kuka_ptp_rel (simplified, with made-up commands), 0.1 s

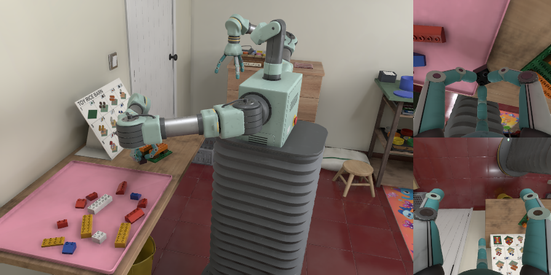R joints -14 107 41 114 -113 134 97, 327 -428 331, 0 0 -100, 35 94 0, 142, tips 0 -82 147, 71 41 147, -71 41 147. L joints 83 37 -88 104 -130 108 0, 489 174 80, 0 1 -100, 85 -53 -1, 23, tips 0 20 133, 17 -9 132, -16 -9 132. Torso joints 398. Base. Camera -251 1230 777, 36 -83 -42, -91 -41 3

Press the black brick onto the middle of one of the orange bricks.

L: PTP_REL {A1 -0.13, A2 -3.19, A3 0.47, A4 -1.68, A5 -0.74, A6 0.71, A7 4.06}
L: GRIP(7.7)
